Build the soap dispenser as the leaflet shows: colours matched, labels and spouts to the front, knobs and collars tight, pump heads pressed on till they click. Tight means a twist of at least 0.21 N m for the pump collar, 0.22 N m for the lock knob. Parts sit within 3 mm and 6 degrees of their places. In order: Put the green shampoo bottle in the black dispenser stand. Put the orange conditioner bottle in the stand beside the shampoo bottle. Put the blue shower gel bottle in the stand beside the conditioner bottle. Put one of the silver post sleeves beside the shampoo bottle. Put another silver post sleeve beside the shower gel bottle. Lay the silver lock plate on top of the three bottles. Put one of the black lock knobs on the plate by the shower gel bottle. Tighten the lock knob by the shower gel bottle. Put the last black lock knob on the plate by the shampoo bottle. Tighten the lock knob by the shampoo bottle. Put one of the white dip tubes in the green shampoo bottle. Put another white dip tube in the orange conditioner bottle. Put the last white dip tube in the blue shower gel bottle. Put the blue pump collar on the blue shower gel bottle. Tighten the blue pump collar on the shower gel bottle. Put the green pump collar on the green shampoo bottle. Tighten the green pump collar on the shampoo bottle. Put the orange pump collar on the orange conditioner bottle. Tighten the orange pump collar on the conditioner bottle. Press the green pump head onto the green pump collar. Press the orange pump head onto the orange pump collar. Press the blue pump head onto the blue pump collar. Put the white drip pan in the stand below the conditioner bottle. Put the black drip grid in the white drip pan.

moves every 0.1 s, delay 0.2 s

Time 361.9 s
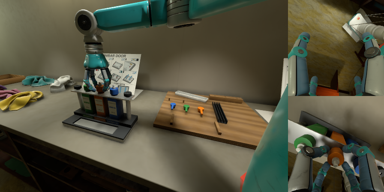C523 R457536358500600500578500437040t500473623i527500623m500527623r473500623e528473345 L399470221500600500570500572126t500573623i573500623m500427623r427500623e384449159 E454523

hold
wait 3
R500498500
hold
hold
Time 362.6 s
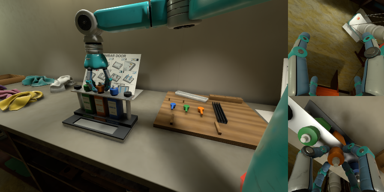C523 R457536358500600500593500463040t500473623i527500623m500527623r473500623e528474345 L399470221500600500570500572126t500573623i573500623m500427623r427500623e384449159 E454523

hold
Rt500505500i495500500m500495500r505500500
R501498499500502500500
R501498499500504500500t500505500i495500500m500495500r505500500
R501498500500509500500t500505500i495500500m500495500r505500500
R501499500500527500500t500505500i495500500m500495500r505500500e498497500
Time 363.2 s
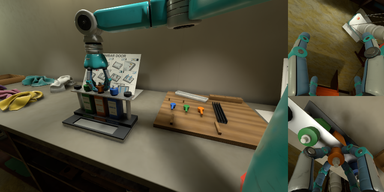C523 R457536358500600500592500462034t500477623i524500623m500524623r476500623e528474345 L399470221500600500570500572126t500573623i573500623m500427623r427500623e384449159 E454523

R501499499500546500500t500501500i495500500m500495500r505500500
R501498499500555500500i500500499m500500499r503500500
R501499499500557500500t500507497i491500496m500492496r508500496
R501499500500558500500t500513494i484500492m500485492r515500492e498499500
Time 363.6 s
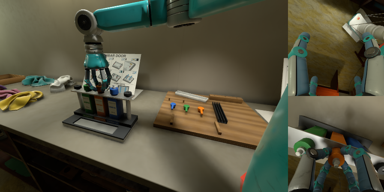C523 R457536358500600500562500422028t500479624i521500624m500520624r480500624e528473345 L399470221500600500570500572126t500573623i573500623m500427623r427500623e384449159 E454523

R501499500500558500500m500486494
R501498499500558500500t500511495i486500494
R501498499500557500500e501497499
R501498499500557500500t500512495i485500494m500486494r515500493 Le500498499
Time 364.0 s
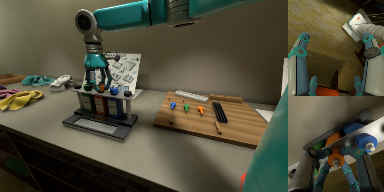C523 R457536359500600500481500402025t500480623i520500623m500519622r481500623e528472345 L399469221500600500570500572126t500573623i573500623m500427623r427500623e384449159 E454523

R501498499500558501500t500513494i483500492m500484492r517500491e501496500
R501498499500558501500t500511495i486500494m500486494r514500493 Le500503501
R501498499499557500500t500512495i484500493m500484493r516500492
R501498499499557500500t500511495i486500494m500486494r514500493e498499500
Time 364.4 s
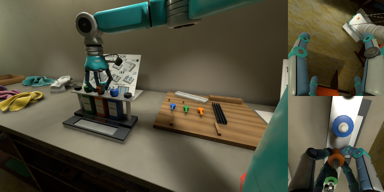C523 R457538359500600501418500442025t500481623i520500623m500519623r481500623e528473345 L399471221500600500570500572126t500573623i573500623m500427623r427500623e384450158 E454523

R501498498500558500500t500512494i484500493m500484493r516500492
R501498498500558500500t500511495i486500494m500487494r514500493
R501498499500557501500m500485494r515500493e501497500
R500498499500557501500t500513494i483500492m500483492r517500491
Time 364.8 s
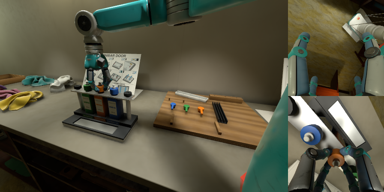C523 R457536359500600501406500535025t500481623i520500623m500519623r481500623e527472345 L399470221500600500570500572126t500573623i573500623m500427623r427500623e384449159 E454523

R500498499500558500500t500514493i481500491m500481491r519500490
R501498499499558500500t500511496i486500494m500486494r514500494
R501498499499557501500e500498501
R501498499500557501500t500511495
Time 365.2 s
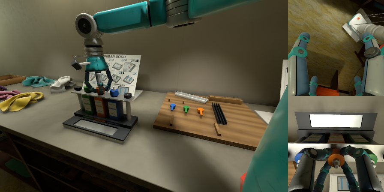C523 R457538359500600501466500594025t500481623i520500623m500519623r481500623e527473345 L399471221500600500570500572126t500573623i573500623m500427623r427500623e384450158 E454523

R501498499500558500500
R500498499500558500500e499496499 Le500500500
R500498499500557500500
R501498499500557500500
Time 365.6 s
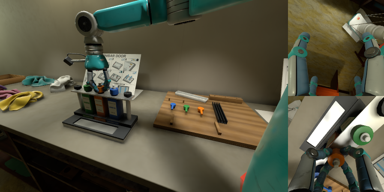C523 R457537358500600500550500587025t500481623i520500623m500519623r481500623e527471345 L399470221500600500570500572126t500573623i573500623m500427623r427500623e384449159 E454523

R501498500500554501500
R501498500500534501500
R501498499500512500500
hold
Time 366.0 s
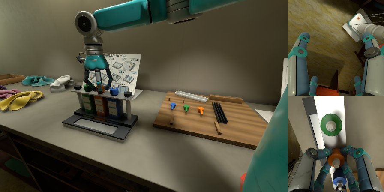C523 R457537358500600501597500525025t500481623i520500623m500519623r481500623e527470345 L399470221500600500570500572126t500573623i573500623m500427623r427500623e384449159 E454523

hold
R500498500500499500500t500508496i489500495m500490495r511500495
R500498500500497500500t500503499i496500499m500496499r504500499
R500498499500496500500t500499500i501500500m500501500r499500500e499495500
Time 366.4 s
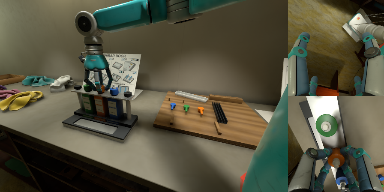C523 R457537358500600500598500521025t500481623i520500623m500519623r481500623e527470345 L399470221500600500570500572126t500573623i573500623m500427623r427500623e384449159 E454523

R501498499500492500500t500498500i502500500m500502500r498500500e499497499
R501498499500473500500t500497500i503500500m500503500r497500500
R501498499500453500500t500496500i504500500m500504500r496500500
R501499499500444500500t500495500i506500500m500506500r494500500
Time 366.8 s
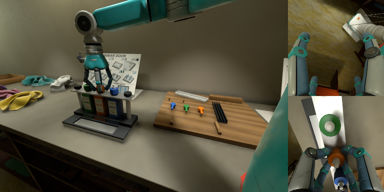C523 R457537358500600500594500533030t500478624i522500623m500521623r479500623e527469345 L399470221500600500570500572126t500573623i573500623m500427623r427500623e384450159 E454523

R500498500500443500500i504500500e499501500
R501498500500443500500i502500500m500503500
R501497499500442500500
R501498499500442500500e500500500
